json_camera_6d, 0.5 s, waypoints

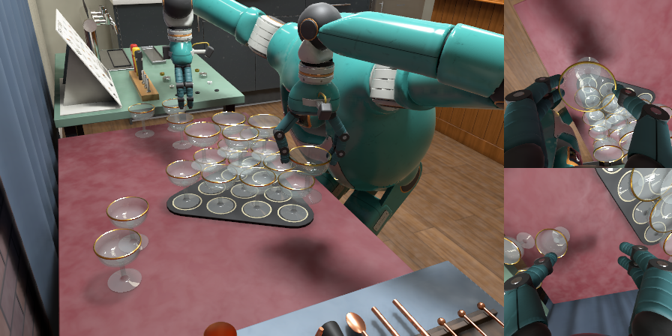R -182 -194 1109, -1 88 48, 20 47 -86, 92, tips 0 -55 145, 12 54 146, -12 54 146. L 108 -24 779, -1 87 49, -100 2 -5, 71, tips 0 45 145, 12 -43 146, -12 -43 147. Base. Camera 1290, 1 -87 -49
{"right": {"position": [-0.182, -0.194, 1.109], "rotation": [0.980, -0.088, 0.177, 0.197, 0.471, -0.860], "gripper": 0.092, "thumb": [0.000, -0.055, 0.145], "index": [0.012, 0.054, 0.146], "middle": [-0.012, 0.054, 0.146]}, "left": {"position": [0.108, -0.024, 0.779], "rotation": [0.059, 0.488, -0.871, -0.998, 0.024, -0.054], "gripper": 0.071, "thumb": [0.000, 0.045, 0.145], "index": [0.012, -0.043, 0.146], "middle": [-0.012, -0.043, 0.147]}, "base": [0.000, 0.000, 0.000]}

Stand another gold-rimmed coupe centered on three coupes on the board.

{"right": {"position": [-0.207, -0.195, 1.192], "rotation": [0.978, -0.093, 0.189, 0.210, 0.478, -0.853], "gripper": 0.092, "thumb": [0.000, -0.055, 0.145], "index": [0.012, 0.053, 0.147], "middle": [-0.012, 0.053, 0.147]}, "left": {"position": [0.076, -0.083, 0.844], "rotation": [0.432, 0.444, -0.785, -0.902, 0.207, -0.379], "gripper": 0.056, "thumb": [0.000, 0.036, 0.145], "index": [0.012, -0.036, 0.146], "middle": [-0.012, -0.036, 0.146]}, "base": [0.000, 0.000, 0.000]}
